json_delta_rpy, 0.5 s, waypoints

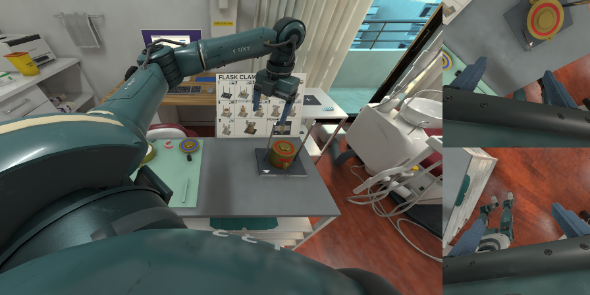R 373 -303 476, 0 0 -100, 0 -100 0, 110. L 518 235 257, 1 -1 -100, -7 -100 1, 92. Base. Head 42 45. Camera 90 55 541, 53 47 -71, 67 -74 0

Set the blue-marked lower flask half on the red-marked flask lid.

{"right": {"position": {"x": -0.2, "y": -0.2, "z": -0.2}}, "left": {"position": {"x": -147.4, "y": 135.8, "z": -29.1}, "rotation": {"roll": 0.3, "pitch": 0.3, "yaw": -0.5}, "grip": 1.00}, "base": {"forward": 0.0, "left": -0.1, "turn_left": 0.0}}
